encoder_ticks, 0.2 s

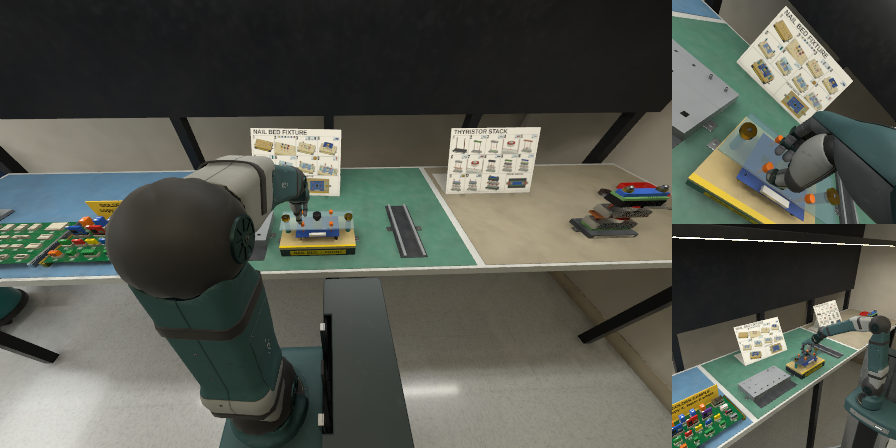R joints 94 1 120 22 0, 39 -479 153, 0 0 -100, -7 -100 0, 22, tips 15 27 125, 21 65 126, 4 65 125. Torso joints 609. Base. Head -92 43. Camera -62 90 648, -2 -73 -68, -100 3 0
3121,2060,3415,2297,2045,22,15,27,125,21,65,126,4,65,125,609,0,0,2048,1005,2538

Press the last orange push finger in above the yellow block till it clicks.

3121,2063,3418,2291,2045,18,15,30,125,21,64,126,4,64,125,609,0,0,2048,1005,2538
